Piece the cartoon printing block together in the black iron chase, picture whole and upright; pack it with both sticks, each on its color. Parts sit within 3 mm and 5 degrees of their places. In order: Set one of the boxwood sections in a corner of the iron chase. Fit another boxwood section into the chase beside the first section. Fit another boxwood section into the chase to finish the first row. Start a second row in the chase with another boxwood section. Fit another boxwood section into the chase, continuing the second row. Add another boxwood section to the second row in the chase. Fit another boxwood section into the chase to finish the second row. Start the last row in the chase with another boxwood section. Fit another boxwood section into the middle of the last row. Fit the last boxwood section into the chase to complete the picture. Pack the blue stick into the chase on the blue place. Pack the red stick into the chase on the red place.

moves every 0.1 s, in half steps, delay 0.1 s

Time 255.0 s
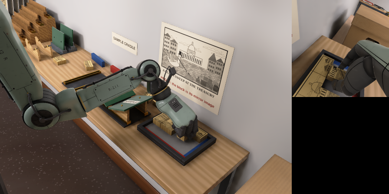C533 R539650426520597517567499426015t520532648i520580650m508553576r487551567e426613404

R502512504
R502506504t501507499i501493499m500501500r500501500
R503504502t500502500i500498500r500501500
Rt500499500i500501500m500499500r500499500
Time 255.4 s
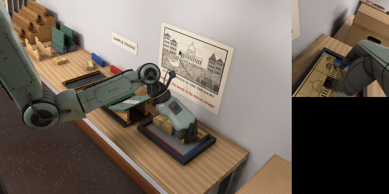C533 R539652426520597517567499425016t519532649i520580650m508554576r486552567e426613404

Rm500499500r500499500
Rt501499500i500501500
Rt501499500i500501500
hold
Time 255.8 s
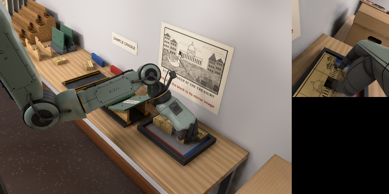C533 R539653426520596517567499426018t520530649i520582650m508553576r487551567e426613404

hold
R498500499502500501500
R502496497512500511500t500499500m500500504r500499504
R505492494524500522500
R506490492529500528500m500500506r500499505
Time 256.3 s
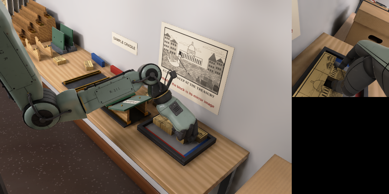C533 R540652426515596523567508426019t520529649i520583650m508553578r487550569e430612404

R502492497531500529500m500500505r500499504
R495494506524500522500i500501500m500500506r500499506
R488494513515500513500m500499504
R484496518m500500503
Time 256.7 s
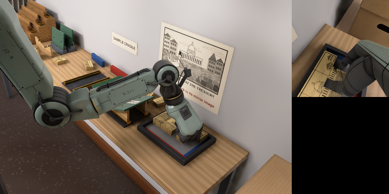C533 R538650427497591542563534430020t520529649i520584650m508552585r487548576e436610403

R484498518
R487502515
R493502510
hold
